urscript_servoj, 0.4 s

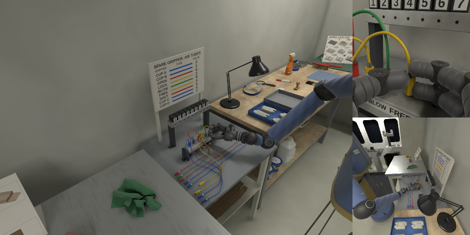R joints 47 44 -104 92 54 -18 146, 855 -191 115, 94 33 -3, 33 -94 2, 1, tips 0 -14 159, 15 6 161, -15 12 161. Torso joints 938. Base. Camera 175 685 941, 63 -55 -54, -69 -72 -7
servoj([0.8194, 0.7710, -1.8084, 1.6135, 0.9476, -0.3071, 2.5491])
rq_move(254)
set_thumb([0.000, -0.014, 0.159])
set_index([0.015, 0.006, 0.161])
set_middle([-0.015, 0.012, 0.161])
set_torso([0.938])
set_base([0.000, 0.000, 0.0000])

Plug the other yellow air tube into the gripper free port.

servoj([0.8088, 0.7636, -1.8065, 1.5941, 0.9458, -0.3003, 2.5534])
rq_move(255)
set_thumb([0.000, -0.001, 0.151])
set_index([0.015, -0.005, 0.154])
set_middle([-0.015, 0.000, 0.154])
set_base([0.000, 0.000, 0.0001])
